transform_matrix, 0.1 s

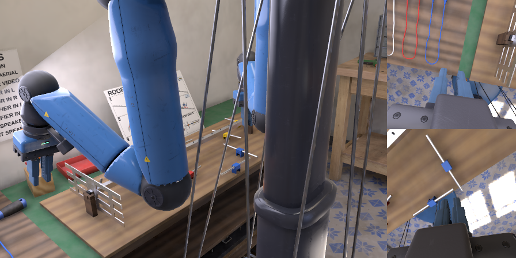R 314 -431 170, 0 0 -100, -42 -91 0, 9. L 356 312 259, 26 8 -96, -1 -100 -8, 18. Base. Camera -420 582 666, 65 -65 -38, -72 -69 -4
right matrix: 0.906 -0.424 0.001 0.314 -0.424 -0.906 0.000 -0.431 0.000 -0.001 -1.000 0.170; gripper: 0.009
left matrix: 0.967 -0.006 0.257 0.356 -0.026 -0.997 0.077 0.312 0.255 -0.081 -0.963 0.259; gripper: 0.018
base: 0.000 0.000 0.000

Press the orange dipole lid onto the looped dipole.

right matrix: 0.906 -0.424 0.000 0.314 -0.424 -0.906 0.000 -0.431 0.000 0.000 -1.000 0.170
left matrix: 0.980 -0.006 0.200 0.347 -0.024 -0.996 0.087 0.335 0.199 -0.090 -0.976 0.229
